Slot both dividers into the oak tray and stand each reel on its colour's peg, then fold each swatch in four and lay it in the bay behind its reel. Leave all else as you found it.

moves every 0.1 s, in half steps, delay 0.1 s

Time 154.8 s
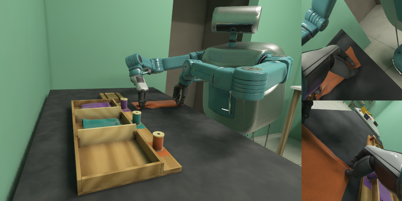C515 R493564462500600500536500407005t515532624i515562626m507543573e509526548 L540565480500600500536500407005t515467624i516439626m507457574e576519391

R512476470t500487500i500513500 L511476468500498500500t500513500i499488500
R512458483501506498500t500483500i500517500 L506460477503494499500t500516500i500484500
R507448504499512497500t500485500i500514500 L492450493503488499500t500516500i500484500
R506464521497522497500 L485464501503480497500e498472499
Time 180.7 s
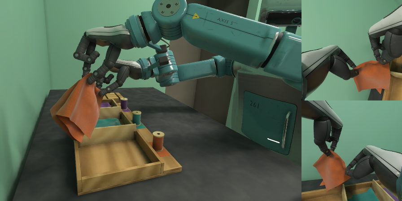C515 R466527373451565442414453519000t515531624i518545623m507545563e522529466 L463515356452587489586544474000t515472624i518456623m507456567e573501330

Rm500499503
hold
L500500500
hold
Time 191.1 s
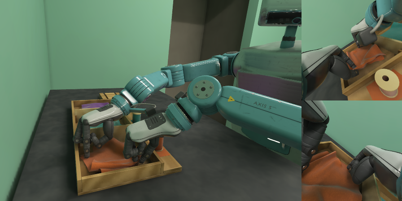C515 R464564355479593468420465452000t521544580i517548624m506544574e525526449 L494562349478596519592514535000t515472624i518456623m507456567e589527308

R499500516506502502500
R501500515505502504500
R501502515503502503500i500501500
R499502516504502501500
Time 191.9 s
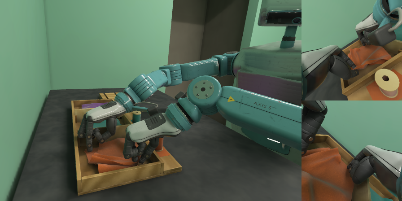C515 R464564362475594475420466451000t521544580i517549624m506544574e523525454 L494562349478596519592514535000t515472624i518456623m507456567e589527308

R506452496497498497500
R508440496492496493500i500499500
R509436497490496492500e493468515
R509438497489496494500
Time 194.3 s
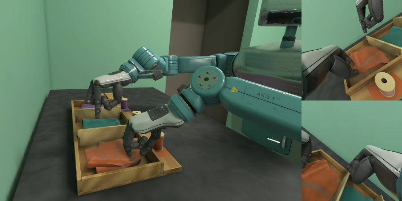C515 R468542371479592467420465452000t521544580i517548625m506544574e520517468 L495555350478596519592515536010t515471624i515436625m507456574e589524308

R514474604 L439476533515476499500i500496500
R516474604 L422500538518468497500
R521474604 L417506540518466497500
R528472600504496495500 L422506538518468497500
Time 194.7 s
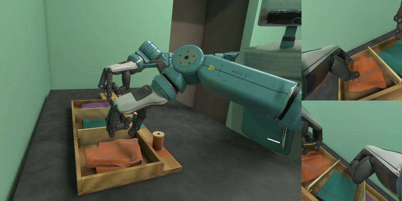C515 R471537393479592467420465452000t521544580i517548625m506544574e522515490 L483548356476594524585508551020t515477624i515429625m507456574e578519320

R538472597508492490500 L431506532515472499500
R548472592509488486500 L453506522510480501500
R555472588509486484500e540470570
R553474576511488485500
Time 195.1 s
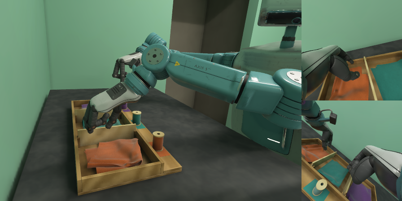C515 R479531414486594470420471447000t521544580i517548625m506544574e529511509 L469550364473591530574500568020t515478624i515429625m507456574e569517339

R545478563509490486500
R531486542506492489500
R515494520
hold
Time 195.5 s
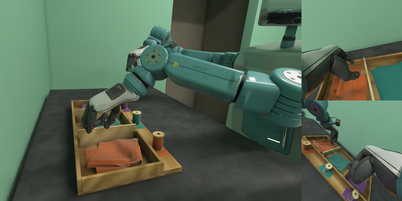C515 R489527428496597475422481440000t521544580i517548625m506544574e536508519 L469550364472591530573500568020t515478624i515429625m507456574e569517340

R500498500
hold
R500500500
hold
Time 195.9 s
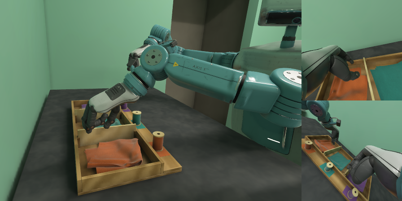C515 R489526428497597475422482439000t521544580i517548625m506544574e536507519 L469550364472591530573500568020t515478624i515429625m507456574e569517340

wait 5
R501500503
hold
R500500500
hold
L497504501
L494522504e498496506
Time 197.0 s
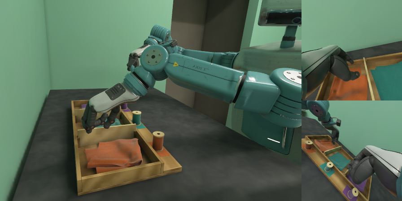C515 R489526429497597475422482439000t521544580i517548625m506544574e536507519 L469550363472591530573500568020t515478624i515429625m507456574e569517340

L494540506e498500508
L494546506e497504510
L494544506e496506511
L495534503
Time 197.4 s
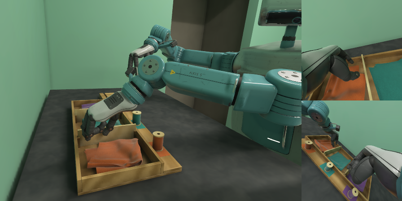C515 R489526429497597475422482439000t521544580i517548625m506544574e536507519 L468557365472591530573500568020t515478624i515429625m507456574e568517342

L497524501
L499518502
L499516502
L499510502
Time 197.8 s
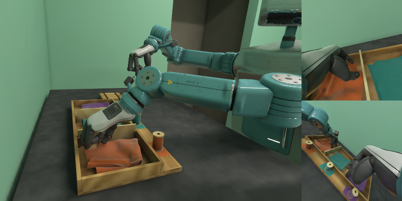C515 R489526429497597475422482439000t521544580i517548625m506544574e536507519 L467563365472591530573500568020t515478624i515429625m507456574e568519343

Lt500497500i500504500
L498500499t500492500i500509500
L495500496t500499500i500502500
L496500494t501494499i501506498m500500499
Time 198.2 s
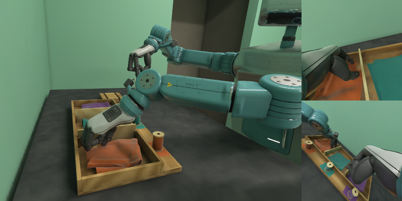C515 R489526429497597475422482439000t521544580i517548625m506544574e536507519 L467564365472591530573500568016t515475624i515432626m507456574e568519344

L496500494t501490498i501509497m500500497
L495500496t501489498i501510498
L495500496m500500497
L495500496m500500497
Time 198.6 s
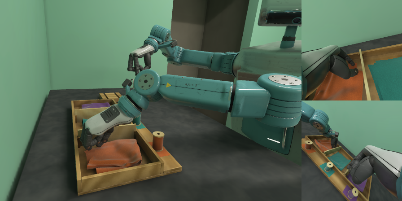C515 R489526429497597475422482439000t521544580i517548625m506544574e536507519 L466564364472591530573500568001t516465623i516442623m507456571e568519345

Lt499505502i499495502m499500504
L499500497
Lt500500501i500500501m500500502
Lt500501501i500498501m500500501
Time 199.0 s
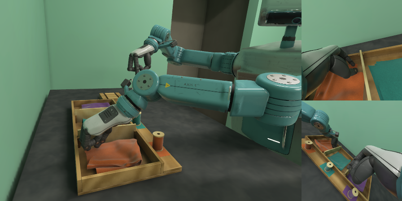C515 R489526429497597475422482439000t521544580i517548625m506544574e536507519 L465564364472591530573500568003t515466624i516440625m506456573e568519346

L500498500t500498500i500502500
L506474496t500501500i500499500
L516444490e507466458
L533422483498504499500t499508500i499492500e516454434
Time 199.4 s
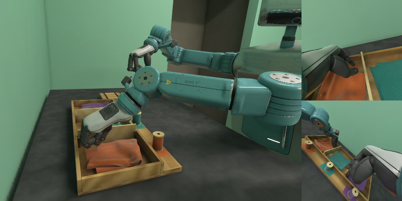C515 R489526429497597475422482439000t521544580i517548625m506544574e536507519 L466560363472591530573501568003t516466624i516440625m506457574e568518345

L548416476496508501500t499514500i499486500e525456418
L568428467492516499500t500518500i499482500
L586446461487526500500t500519500i500482500
L596458458485530501500t500518500i500483500
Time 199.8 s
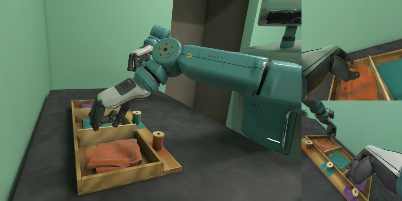C515 R489526429497597475422482439000t521544580i517548625m506544574e536507519 L478544357473592527579505562026t515481624i515424625m506456574e573510327

L598462458485532501500t500518500i500483500
L598462458485532499500t501515501i500484500e579478414
L598460458485532499500t500516499i500487499
L598462457485532501500t500511498i500490498
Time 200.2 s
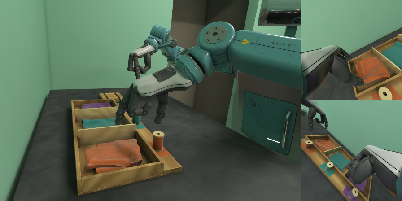C515 R489526429497597475422482439000t521544580i517548625m506544574e536508519 L499536348477595522590512541060t515504625i515402625m506456574e589506306

L596462458485530501500
L591464460485528499500
L581466466487526500500
L552480477492518499500
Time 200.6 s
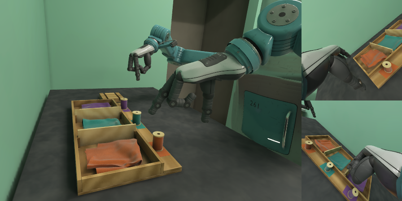C515 R489526429497597475422482439000t521544580i517548625m506544574e536508519 L519528339479597516596518520071t515512623i515395624m506456574e607503293

L520492492
hold
hold
hold
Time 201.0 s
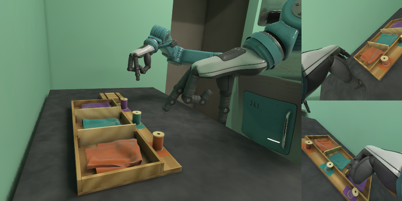C515 R489526429497597475422482439000t521544580i517548625m506544574e536508519 L523526337480597514597518514072t515512623i515395624m506456574e614503290

hold
L501500498
hold
L501500498
hold
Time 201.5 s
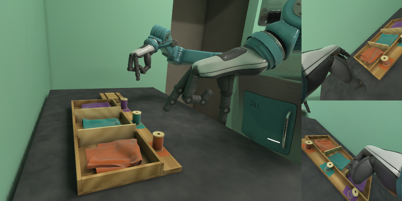C515 R489526429497597475422482439000t521544580i517548625m506544574e536507519 L523526337480597514597518514072t515512623i515395624m506456574e614503290

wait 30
R488508465503504503500
R475518429506508508500
R470524406509512511500
R467524401509512511500
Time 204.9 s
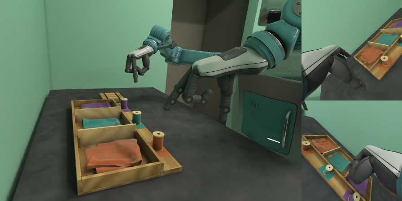C515 R487528421494597477421481441000t521544580i517548625m506544574e531508513 L523526337480597514597518514072t515512623i515395624m506456574e614503290

R468522399509512511500
R467524396509514511500e464496391
R467524396508514513500e472494386
R467524396508512513500e482498382
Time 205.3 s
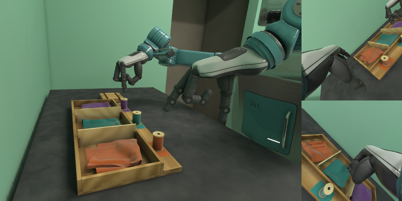C515 R479533400485598485418479447000t521544580i517548625m506544574e522508490 L523526337480597514597518514072t515512623i515395624m506456574e614503290

R467524396508512513500
R467524396508512513500
R466528398508512513500
R467534403508512513500
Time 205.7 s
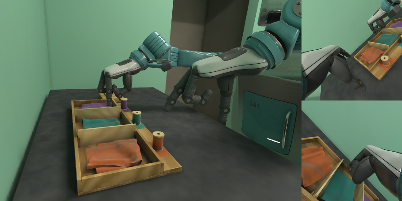C515 R472538378476597493415476453000t521544580i517548625m506544574e520508464 L523526337480597514597518514072t515512623i515395624m506456574e614503290

R476548427505510510500
R483564455502504507500
R489574475501502504500e515532467
R494574487e511530480
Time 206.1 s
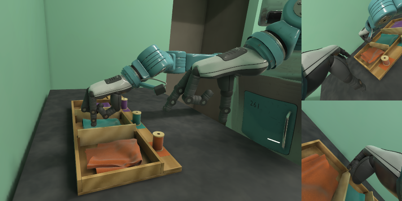C515 R466549363470595500414473458000t521544580i517548625m506544574e525512443 L523526336480597514597518514072t515512623i515395624m506456574e614503290

R496558492
R497542497
R498530499
R500524500
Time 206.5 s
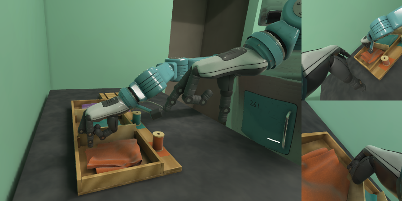C515 R465561361469595500414472458000t521544580i517548625m506544574e527518440 L523526337480597514597518514072t515512623i515395624m506456574e614503290

R500512500
R502504501
R504502508
R508502513
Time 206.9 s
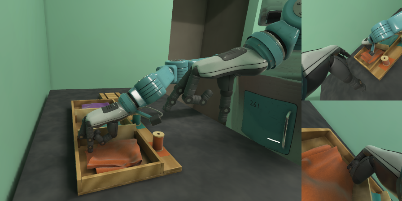C515 R465564361469595500414472458000t521544580i517548625m506544574e527520440 L523526337480597514597518514072t515512623i515395624m506456574e614503290

R510502516
R507500517
R506496515
R505490510
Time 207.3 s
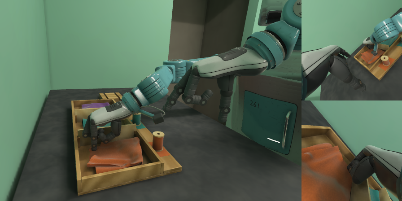C515 R467564364469595500414471458000t521544580i517548625m506544574e525520444 L523526336480597515597518514072t515512623i515395624m506456574e614503290

R501476503
R499458497
R503436499
R508418502e494454506
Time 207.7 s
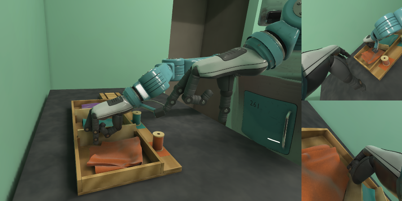C515 R467559365469595500414472458000t521544580i517548625m506544574e524518446 L523526336480597514597518514072t515512623i515395624m506456574e614503290

R509418505e496452507
R508430502e499460504
R504458501
hold
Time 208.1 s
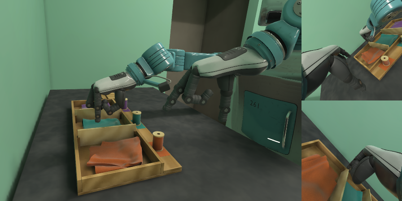C515 R469543365469595500414471458000t521544580i517548625m506544574e523509447 L523526337480597514597518514072t515512623i515395624m506456574e614503290

hold
hold
L500500500
R504500506501498498500
R517492531497494495500
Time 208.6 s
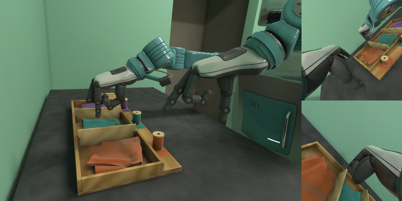C515 R469541366469595500414472458000t521544580i517548625m506544574e523508447 L523526337480597514597518514072t515512623i515395624m506456574e614503290

R529482558492492491500
R540478576490488491500
R544476584491486489500
R545476586490486486500e497494613
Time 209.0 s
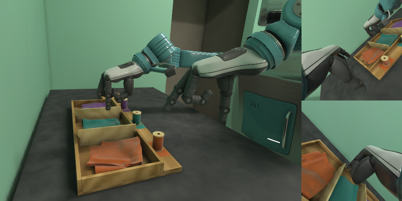C515 R475538376473596494415474454000t521544580i517548625m506544574e520508462 L523526337480597515597518514072t515512623i515395624m506456574e614503290

R547474587490486486500
R547474587490486486500
R545476586492486485500
R545476586492486485500
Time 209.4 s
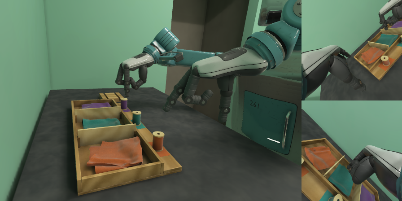C515 R485533394483597484418477447000t521544580i517548625m506544574e521508486 L523526337480597515597518514072t515512623i515395624m506456574e614503290

R546474585492488487500
R542478577492488487500
R534482562493490489500
R520490534496494494500
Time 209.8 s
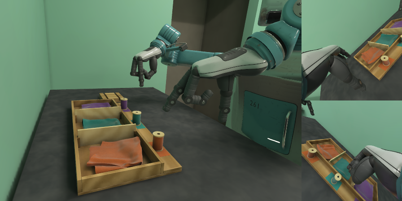C515 R495528411493597477421481441000t521544580i517548625m506544574e528508506 L523526337480597515597518514072t515512623i515395624m506456574e614503290

hold
hold
R498500499501500498500
hold
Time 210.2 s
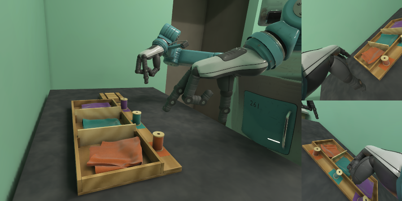C515 R498526416496597475422481440000t521544580i517548625m506544574e530508511 L523526336480597515597518514072t515512623i515395624m506456574e614503290

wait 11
Rt500500502i500502501
Rt500499515i499515503m499501508
Rt497484537i500530505m498512533
Rt495456541i503549501m498541548
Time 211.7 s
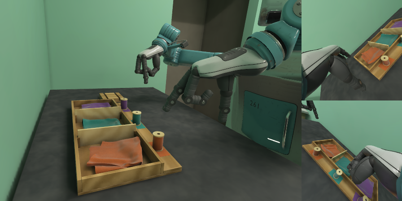C515 R498526416497597475422482440000t521544584i517551625m506544576e530508511 L523526337480597514597518514072t515512623i515395624m506456574e614503290

Rt496450526m499554538
Rt498460507i504530495m500547517
Rt499480498m500527502
Rm500512499
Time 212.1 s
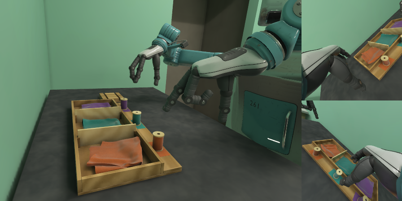C515 R498526416497597475422482440085t516496625i520598627m504594626e530508511 L523526336480597514597518514072t515512623i515395624m506456574e614503290

hold
Rm500502500
hold
hold
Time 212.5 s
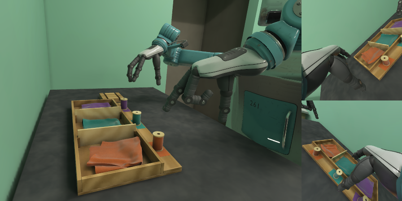C515 R498526416497597475422482440096t515488623i521605625m504606625e530508511 L523526336480597514597518514072t515512623i515395624m506456574e614503290

hold
hold
hold
hold
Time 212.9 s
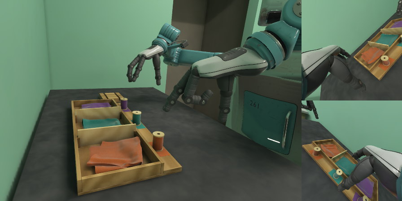C515 R498526416497597475422482440096t515488623i521605625m504606625e530508511 L523526336480597514597518514072t515512623i515395624m506456574e614503290

hold
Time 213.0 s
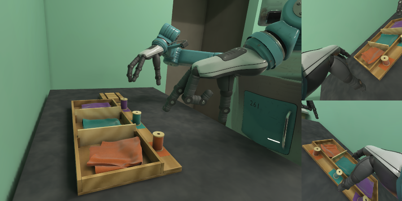C515 R498526416497597475422482440096t515488623i521605625m504606625e530508511 L523526336480597514597518514072t515512623i515395624m506456574e614503290

hold
hold
hold
hold
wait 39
done
